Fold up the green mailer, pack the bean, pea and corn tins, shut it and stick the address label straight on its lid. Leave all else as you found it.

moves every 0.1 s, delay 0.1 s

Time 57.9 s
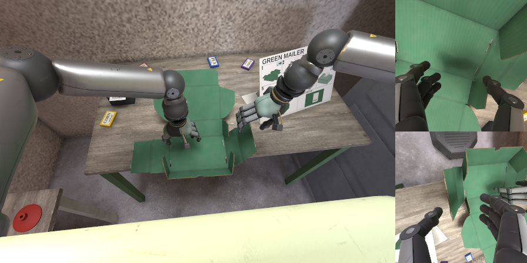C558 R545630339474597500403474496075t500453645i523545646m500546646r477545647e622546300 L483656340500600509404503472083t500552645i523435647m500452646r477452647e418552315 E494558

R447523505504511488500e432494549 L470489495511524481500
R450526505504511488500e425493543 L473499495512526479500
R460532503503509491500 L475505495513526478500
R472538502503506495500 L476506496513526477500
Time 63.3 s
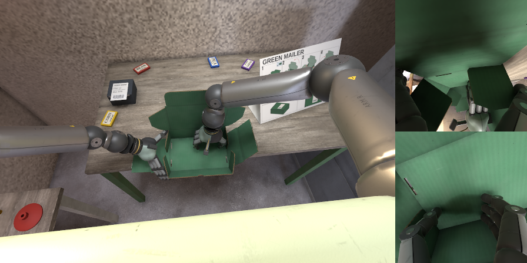C558 R512675344498600507401497516078t500452645i523546646m500548646r477547646e575566326 L473674331572569511502481598126t500603625i523401631m500398629r477397628e379571287 E494558

L501489503488501489500t500483512i500508506m500509507r500510508
Rt500494500i500523499 L501490503490500492500t500476514i500512508m500512508r500514509
L502491502491498496500t500478512i500511507m500510507r500511508
L503493502493497499500t500480511i500512506m500511506r500512507
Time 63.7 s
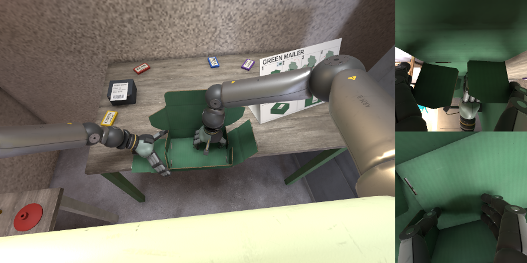C558 R512675344498600507401497516078t500452645i523546646m500548646r477547646e576566326 L473670332581559502501495600126t500593632i523407636m500405635r477404633e379572287 E494558

Ri500524499 L505494501495495500500t500479510i500513505m500514505r500515506
Rt500494500 L505495499497495500500t500487508i500508503m500509503r500511504
Lt500492505i500503501r500508503
Ri500525498 L504498499499499500500t500498502i500498499m500505502r500502501
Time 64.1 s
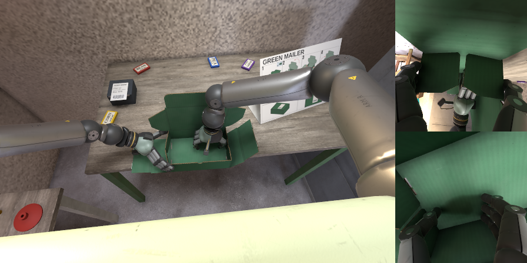C558 R512675343498600507401497516079t500451645i523546646m500548646r477547646e576566326 L473668333581559503495503600126t500587637i523421642m500415639r477413637e379571286 E494558

Lt500499501i500497499m500504502r500499500
Rt500494500 Lt500500501m500502501r500498499
Lt500500501i500495497m500500501
Rt500499500m500499500 Lt500500501i500495497m500499499r500500501
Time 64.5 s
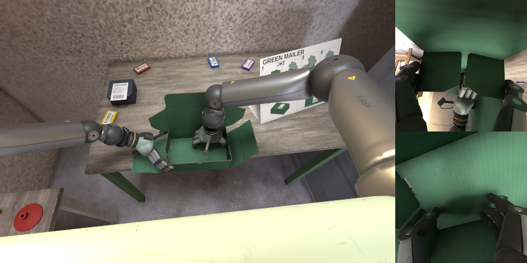C558 R512675343499600508401498516080t500450645i523561646m500548646r477547646e575566326 L474667333581559503494504600126t500590636i523418641m500415639r477412637e379571286 E494558

R503509498t500510501i500490502m500496501r500496500 Lt500499500i500498499m500499500r500500501
R500502500500500501500t500520500i500480503m500493501r500492500 Lt500499500i500502501m500501500r500501500
R499492500499500502500t500530497i500474503m500486501r500486499 Lt500500499r500500499
R500480499500500503500t500536494i500474502m500483500r500484499 Li500502501m500501500r500500499
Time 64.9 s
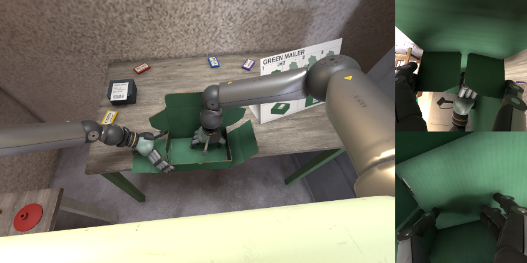C558 R511674343499600508401498517070t500455645i523560647m500543646r477543646e574565325 L474667332581559503494504600126t500590635i523416640m500413638r477411637e378571285 E494558

R507468495500500509500t500527493i500482500m500486498r500486498e533477497 Lt500501499i500499500m500500499r500498499
R517460490500501519500t500490502i500490499m500501500r500502501e566475484 Lt500502499i500498499m500499499r500498499
R525456487499502526500t500490504i500502499m500501501r500501501e587479467 Lt500505496i500496497m500495498r500495498
R531454487499501527500i500501499m500499501r500499501e588482453 Lt500505496m500495498r500496498
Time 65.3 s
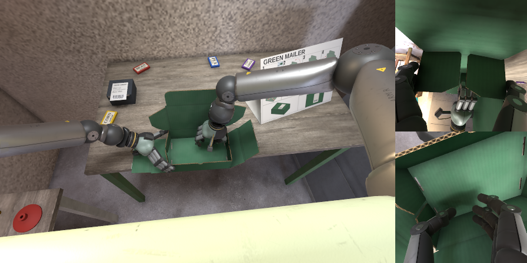C559 R514662341485599508403484517031t500481641i523539647m500530645r477530645e590558322 L475667332581559503494504600126t500592634i523416640m500412637r477410636e379571285 E494558

R535454490498501525500t500498502i500498500e579485444 Lt500504496m500496498
R542461498496500517500i500492500e556487451 Lm500500499r500499499
R550469506494498508500t500501500i500490500e537485462 Lm500501500
R552473511494497502500t500503499i500499500e523484475
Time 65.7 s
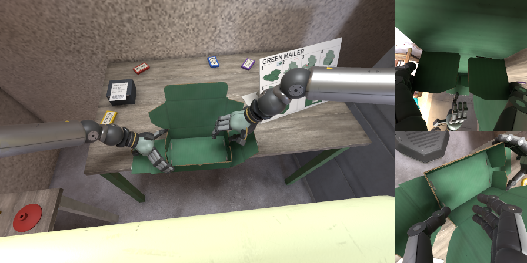C558 R531641338452588504414452519041t500470645i523536647m500529646r477529646e625549297 L474667332581559503494504600126t500597629i523413637m500408634r477405633e378571285 E494558

R555476512494497500500t500508498i500499500m500496500r500496500 Lm500501501
R557481510494496501500t500499500i500498500m500499500r500499500 Lt500499501
R555491507496494503500i500495500
R542519500502490510500t500496501i500495500 Lt500498502r500500501
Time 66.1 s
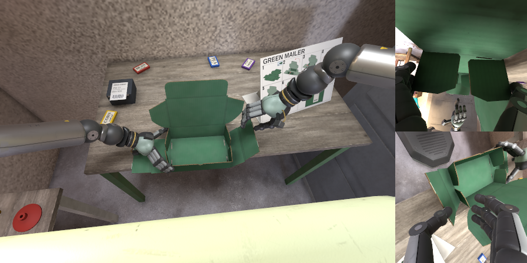C558 R552632342450587496414452519035t500474644i523534647m500527646r477527646e631545289 L474667332581559503494504600126t500598629i523413637m500408635r477405633e378571285 E494558

R525547493508486517500 Lt500497502m500502501
R517560490510486520500i500498500e498523500 Lt500497502r500501501
R510558492510489522500 Lt500497502
R494548495506497526500i500499500 Lt500497502m500502501
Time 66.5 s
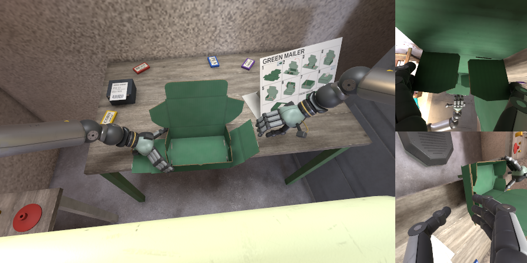C558 R565648341433574492426433499039t500471645i523529647m500528646r477528646e633551285 L474667332581559503494504600126t500597630i523413637m500408635r477405633e378571285 E494558

R481535496500504527500
R484518496498504518500 Lr500502501
R493505497 Lm500502502
Lt500498503
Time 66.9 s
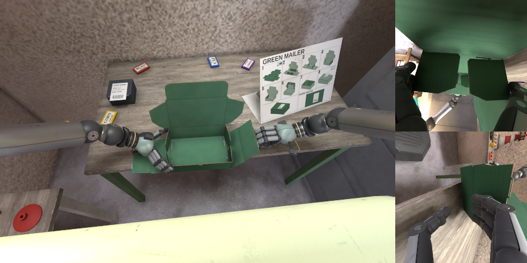C558 R561663339412547493453412496039t500471645i523528647m500528646r477528646e628567287 L474667332581559503494504600126t500596630i523413637m500409635r477405634e378571285 E494558

hold
Lt500497502
Lt500497502
hold
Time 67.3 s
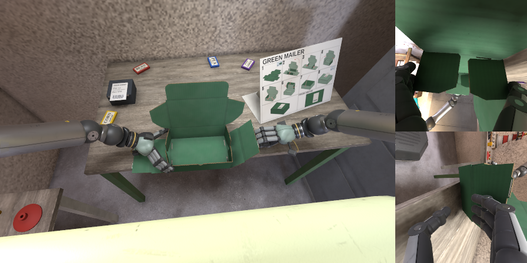C558 R561663340412547494453412497039t500471645i523528647m500528646r477528646e629568288 L474667332581559503494504600126t500596631i523413637m500409636r477406634e378571285 E494558

R500499498 L500500499
hold
Lm500502500
hold
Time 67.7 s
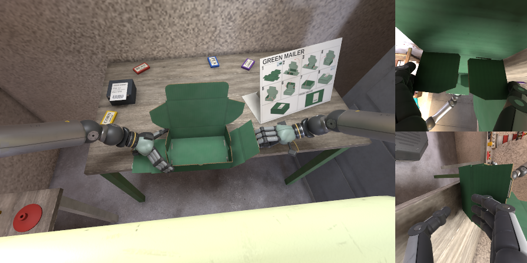C558 R561663339412547494453412497039t500471645i523528647m500528646r477528646e629568287 L474667332581559503494504600126t500595631i523413637m500409636r477406634e378571285 E494558

Lt500498501
R496495499
R490489498
R484485497t500497500i500503500m500503500r500503500 Lm500501501r500501500
R479485497 Lt500498501
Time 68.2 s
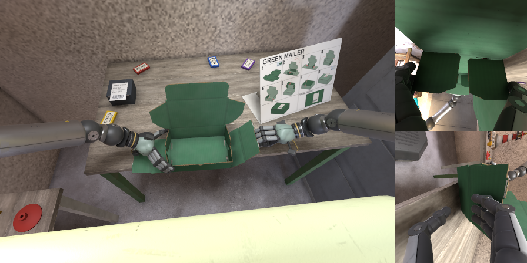C558 R558660339412547494453412497039t500471645i523528647m500528646r477528646e630566286 L474667332581559503494504600126t500595631i523413637m500410635r477406634e378571285 E494558

R477487498500501500500t500497500m500503500r500503500e500495502 Lr500501500
R475490498t500495500i500505500m500505500r500505500 Lr500499500
R474493497t500497500i500503500m500503500r500503500
R473495497t500494500i500507500m500505500r500505500
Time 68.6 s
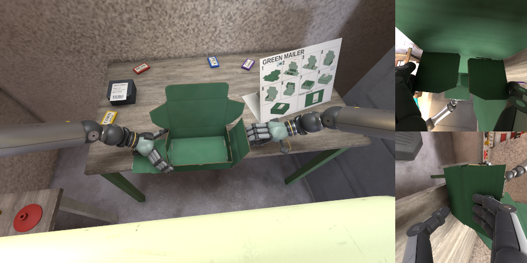C558 R548656338412547495453412497047t500467645i523532647m500532646r477532646e630565287 L474667332581559503494504600126t500595631i523413637m500409635r477406634e378571285 E494558

R475497498t500495500i500507500m500504500r500504500 Lm500501501
R475498498500500499500i500507500
R476501497500500497500
R478505497501500495500i500504500m500502500r500502500 Lt500499500
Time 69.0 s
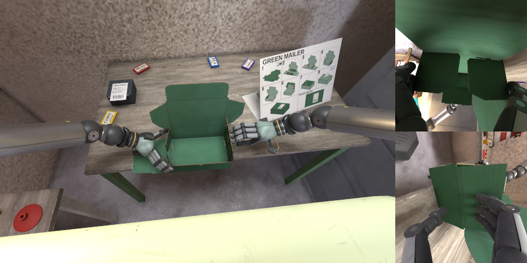C558 R537655338412548494452412497056t500462645i523537647m500536646r477536646e628566289 L474667332581559503494504600126t500595631i523413637m500409635r477405633e378571285 E494558

R480508498501500488500t500497500i500505500m500503500r500503500
R483510498501500478500e489489519
R488509498502500473500t500501500i500497500m500500501r500501501e486487523 Lt500499501r500501501
R492508498502499474500t500501500r500499501e483488524
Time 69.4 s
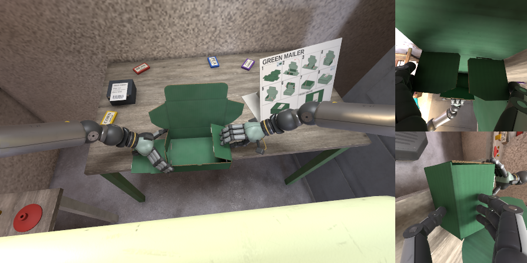C558 R530659337422563495438422497059t500461645i523541647m500538646r477538646e625565294 L474667332581559503494504600126t500595630i523413637m500408635r477405633e378571285 E494558

R496507498501499478500t500504500i500497500m500500501r500500501e481490524 Lr500501500
R497505499501500481500i500495500 Lt500500501
R498505499501500482500t500505500i500499500
R498505499501500482500t500503500i500499500m500498500r500498500
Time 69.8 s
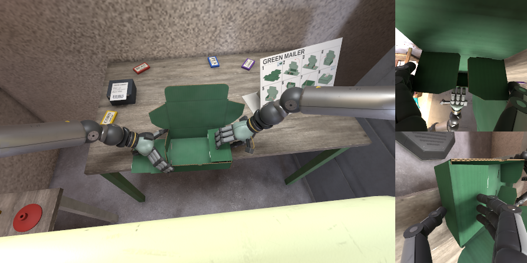C558 R528662337450586497414450495057t500463645i523537647m500538647r477538647e616559305 L474667332581559503494504600126t500595631i523413637m500408635r477406633e378571285 E494558

R499505500502500482500t500505499i500498500m500496499r500496499 Lm500502502
R499506500502500481500t500505499i500497500m500495499r500495499
R499507499501500482500t500505499i500496500m500495499r500495499
R500507499501500483500i500496500m500496500r500496500 Lm500503501
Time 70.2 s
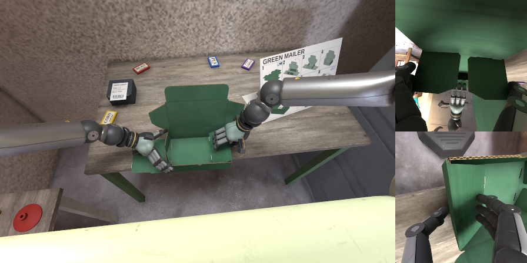C558 R528665337475597499403475494050t500468644i523536646m500535646r477535646e604558315 L474667332581559503494504600126t500596631i523413637m500408636r477406634e378571285 E494558

R502507499501500486500t500504500i500496500m500496500r500496500
R502505499501500491500i500496500m500496500
R503504499500500493500t500503500r500497500
R503504500500500494500t500503500i500496500m500496500r500496500
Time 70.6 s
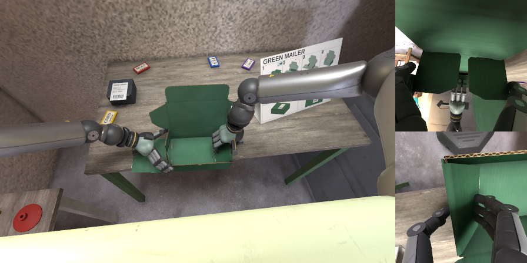C558 R529667337491600500401491494043t500471644i523533646m500532646r477532646e597558319 L474667332581559503494504600126t500596631i523413637m500410636r477406634e378571285 E494558

R504504500501500495500t500503500i500496500 Lm500501501r500501501
R507504499501500496500m500497500r500497500
R507503499500500497500t500503500i500496500m500497500r500497500 Lt500499500
Rt500503500m500496500r500497500 Lm500499500
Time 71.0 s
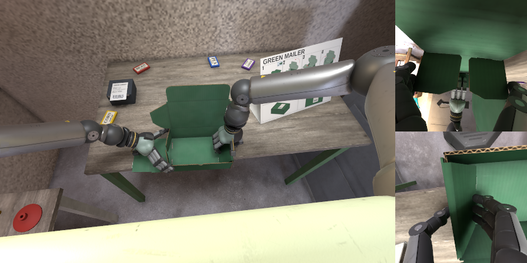C558 R531669337498600501400498494037t500474644i523529646m500529646r477529646e592558321 L474667332581559503494504600126t500596631i523413637m500410636r477406634e378571285 E494558

R503500499500500499500i500497500r500497500 Lt500500499m500499499
R502500499t500503500i500497500m500497500r500497500e496497502 Lt500501500
Ri500497500m500497500r500497500 Lt500500501m500499499
Rt500504499i500496499m500496500r500497500 Lt500500501
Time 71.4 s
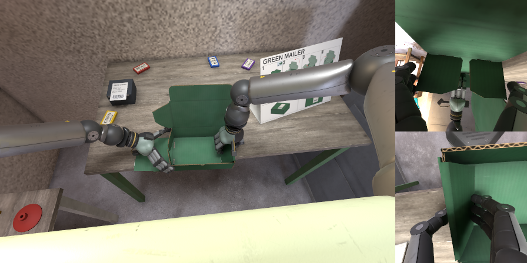C558 R532669337500600500400500494032t500476644i523527646m500526646r477526646e591558321 L474667332581559503494504600126t500595631i523413637m500410636r477407634e378571285 E494558

Rt500505499r500496500
Rt500506498i500495499m500496499
Rt500507498m500496499r500496499
Rt500508498i500495500m500495499r500496499
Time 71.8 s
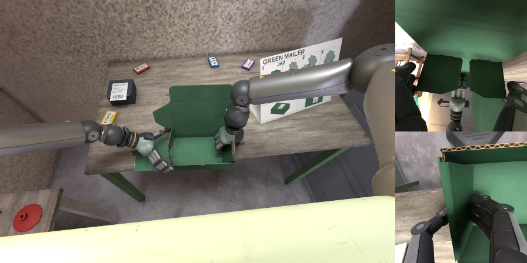C558 R532670337500600500400500494029t500478644i523525646m500524646r477524646e591558321 L474667332581559503494504600126t500595632i523413637m500409635r477407634e378571285 E494558

Rt500508498m500495499r500496499 Li500499500
Rt500509497i500495499m500495499r500495499 Lt500501499i500494497m500497499r500499499
Rt500509497i500494498m500494499r500495499 Li500493496m500496498r500498499
R500499499t500509497i500493498m500494499r500494499
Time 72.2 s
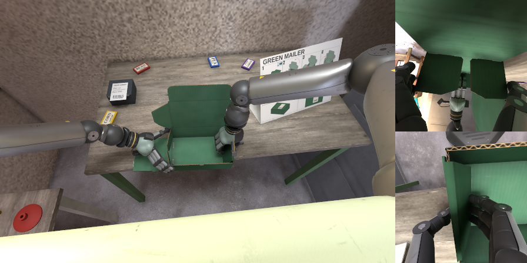C558 R532670337500600500400500494022t500482643i523522646m500522646r477521646e591558321 L474667332581559503494504600126t500595632i523411637m500409635r477407634e378571285 E494558

Rm500493499r500494499 Lt500501499
Rt500510497i500493499 Li500498499m500499499r500499499
Rt500511496m500493498r500494498
Rt500512496i500493498m500493498r500494498
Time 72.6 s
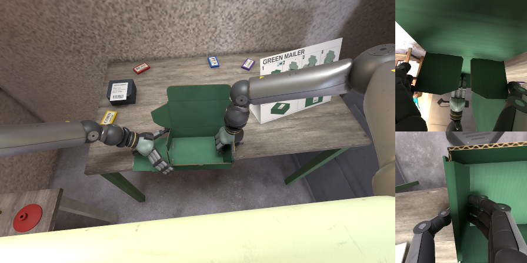C558 R532670337500600500400500494019t500483643i523520646m500520646r477519646e591558321 L474667332581559503494504600126t500596631i523406634m500405634r477405633e378571285 E494558

Rt500513495i500492498m500492498r500493498
R501499499t500514495
Ri500491498m500491498r500492498
R501499499t500515494i500491497m500490497
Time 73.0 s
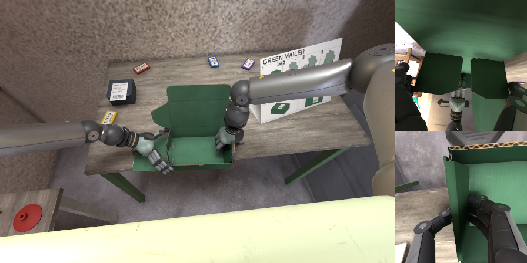C558 R532670337500600500400500494018t500484643i523520646m500519646r477519646e591558321 L474667332581559503494504600126t500596631i523405633m500405633r477405633e378571285 E494558

Rt500516494i500490497r500491498
Rt500517493i500490497m500489497r500490497
hold
Rt500518492i500489497m500489496r500490497
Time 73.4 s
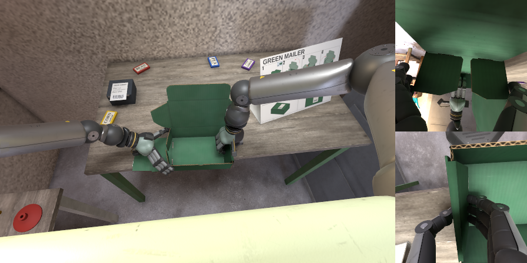C558 R532670337500600500400500494014t500485643i523518646m500517646r477517646e591558321 L474667332581559503494504600126t500596630i523405633m500405633r477405633e378571285 E494558

hold
Rt500519491i500489496m500489496r500490496
hold
R501499499500500505500t500518491i500489497m500489497r500490497
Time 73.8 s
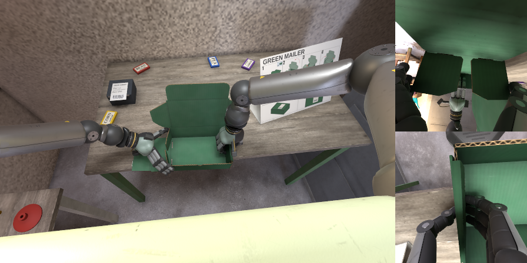C558 R532670337500600500400500494005t500490642i523513645m500513645r477512644e591558321 L474667332581559503494504600126t500597630i523405633m500405633r477405633e378571285 E494558

R504499499499500514500t500517491i500490497m500489496r500490497
R507498499498500521500t500518491i500489497
R507498498498500523500t500519490i500488495m500487495r500488495
R506499499499500519500i500487495m500486495r500487495
